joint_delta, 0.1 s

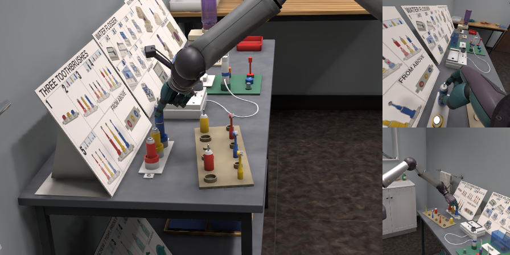R joints 10 61 7 66 114 -55 -25, 715 -218 110, 48 -19 -86, -36 -93 1, 10, tips 15 29 124, 15 63 125, 7 45 62, -10 42 56, -22 42 51. Torso joints 701. Base. Camera 817 1308 718, -11 -91 -40, -99 14 -5

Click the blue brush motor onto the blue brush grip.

R499504499499499501503490t504533486i506467484m500500501r500500500l501499501 B500500500
